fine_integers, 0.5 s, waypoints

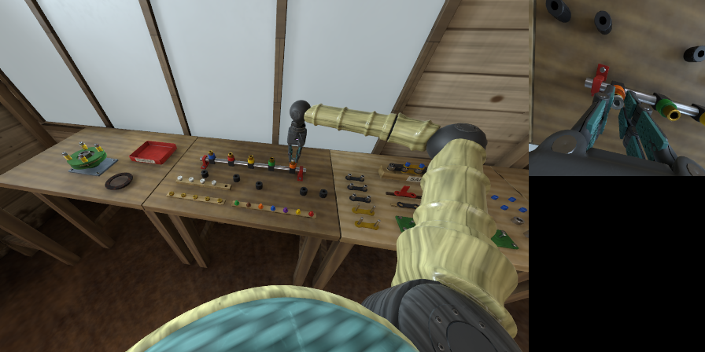R 744 -442 118, 0 0 -100, 54 84 0, 19. Head -22 43. Camera 127 -33 671, 67 -28 -69, -38 -93 0
74412,-44228,11782,8911,30082,38,1878,-3889,7549

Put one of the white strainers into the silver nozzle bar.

74368,-44197,11212,8910,30050,80,4394,-3885,7548
